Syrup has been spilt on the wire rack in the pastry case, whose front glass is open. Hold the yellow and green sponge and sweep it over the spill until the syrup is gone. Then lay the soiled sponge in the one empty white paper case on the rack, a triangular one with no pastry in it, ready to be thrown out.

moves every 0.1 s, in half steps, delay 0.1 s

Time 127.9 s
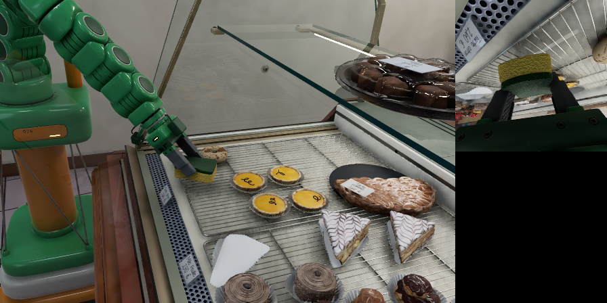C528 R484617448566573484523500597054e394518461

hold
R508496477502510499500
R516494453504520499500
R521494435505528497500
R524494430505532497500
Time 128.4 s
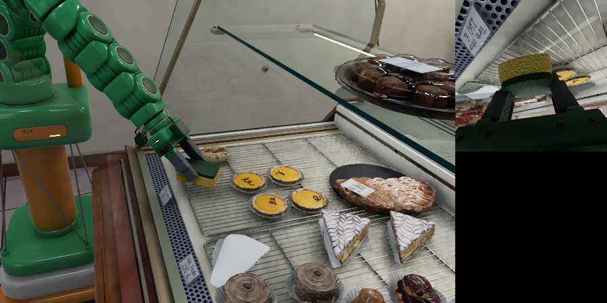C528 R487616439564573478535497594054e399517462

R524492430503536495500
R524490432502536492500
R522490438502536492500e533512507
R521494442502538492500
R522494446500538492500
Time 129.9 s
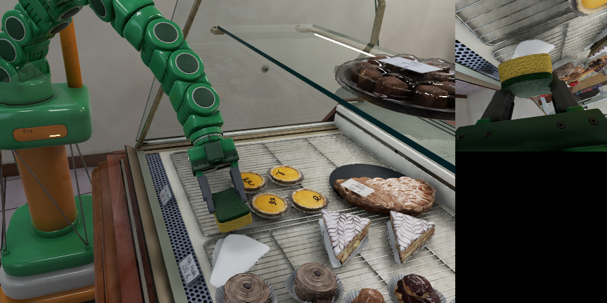C528 R504612399528568432596479519054e441526475

R515500467502536494500
R516508469502536492500
R515512473502538492500
R511526474502536494500
R510532478502532494500
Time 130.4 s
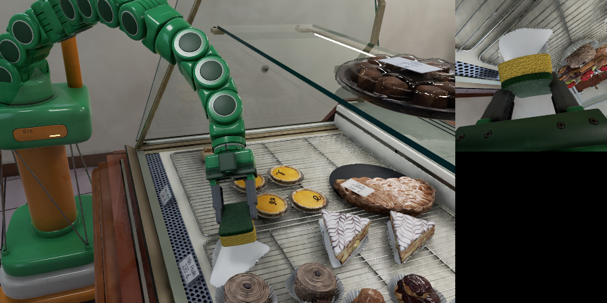C528 R508614391509569428595473486054e456539478

R508542486503524497500
R502540492501518498500
R503524497
hold
R498500499500500500500
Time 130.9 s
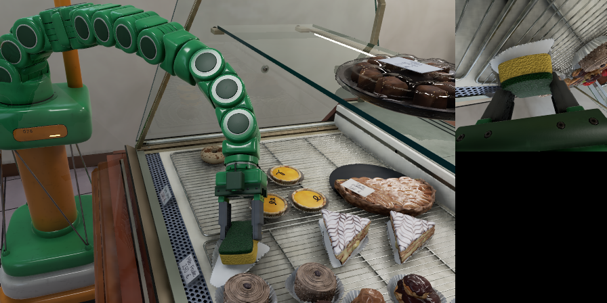C528 R509622388501569428592472473054e462550479

Re501506504
hold
R499500502
hold
R500500500500500500527
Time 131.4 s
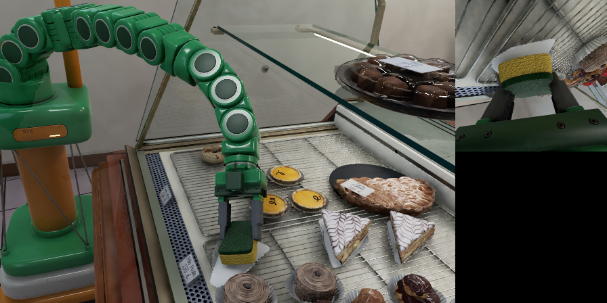C528 R509622389501570428592472473054e462551480

hold
hold
hold
R498496499
R497474505
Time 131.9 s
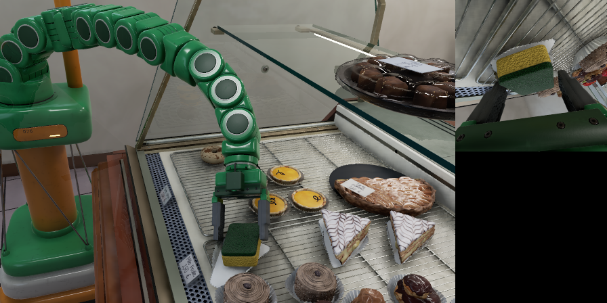C528 R509622388501570428592472473081e462551480

R491452512499498502505
R477446519499490504500e471440517
R461452523498484508509e451440522
R454464525499480510500e441450522
R454472525499478510500e434458514
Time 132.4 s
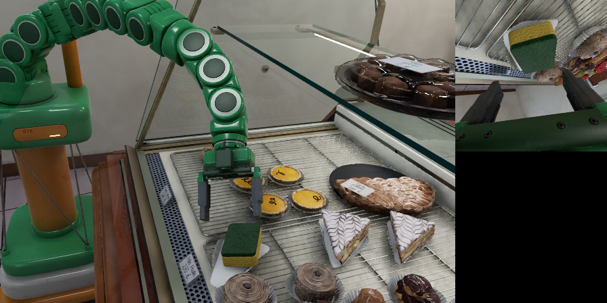C528 R501610393506569428596476484094e452536483

R453482523499478510500
R457482522497480510500
R460486520499480510500
R460488520499480510500e428464475
R462484517500482508500e429458465
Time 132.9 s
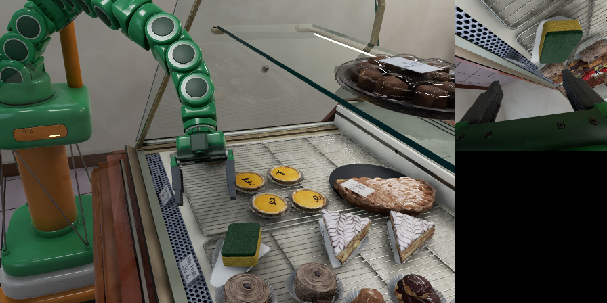C528 R490607400514569429599485504094e432527481

R467486516500484506500e439460463
R470490511500488506500e454466469
R481494503501494504500
R492496498
hold
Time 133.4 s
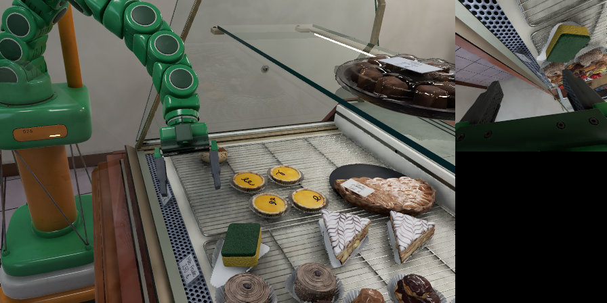C528 R485604403518569430598489514094e423521475

hold
hold
hold
R498500499
hold
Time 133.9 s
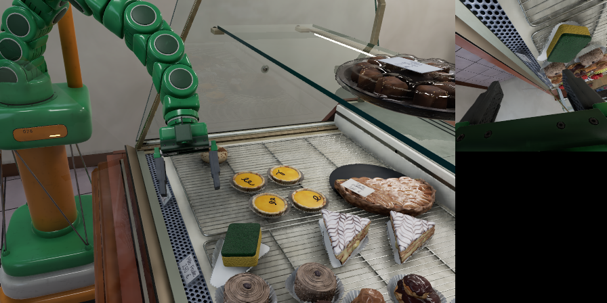C528 R484604402517569430598489513094e423521475

R498500499
hold
hold
hold
hold
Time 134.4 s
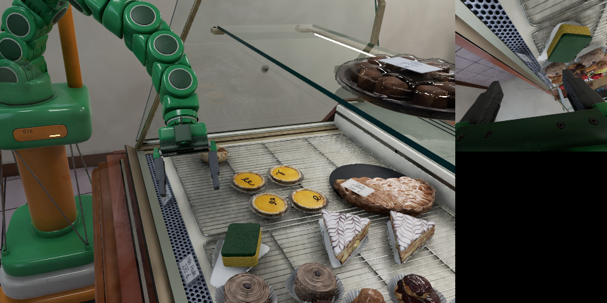C528 R484605402517569430598489513094e423521475

hold
hold
hold
hold
hold
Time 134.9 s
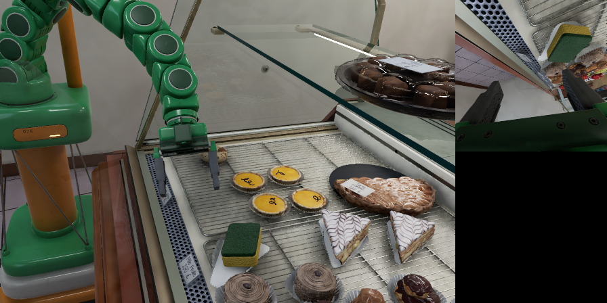C528 R484605402517569430598489513094e423521475

hold
hold
hold
hold
hold
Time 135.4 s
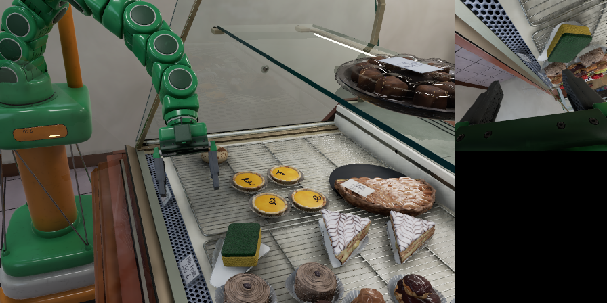C528 R484605402517569430598489513094e423521475

hold
hold
hold
hold
hold
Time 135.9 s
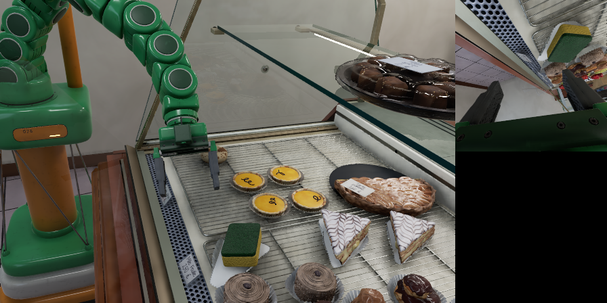C528 R484605402517569430598489513094e423521475

done
